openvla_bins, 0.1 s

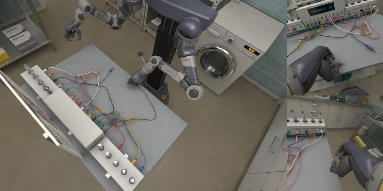R -475 -375 1117, 0 79 61, -97 14 -18, 10, tips 17 29 107, 17 65 108, 7 44 74, -10 41 66, -21 39 60. L -87 -110 1142, -43 18 89, 60 -68 43, 14, tips 17 -26 106, 17 -68 108, 6 -44 74, -10 -40 66, -21 -39 60. Base. Camera 982, 10 -47 -88

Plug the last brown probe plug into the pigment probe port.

128 128 128 128 128 128 27 128 128 128 128 128 128 128 128 128 128 128 128 128 128 128 127 130 133 128 128 128 38 128 128 128 128 128 128 128 128 128 128 128 128 128 128 128 128 128 128
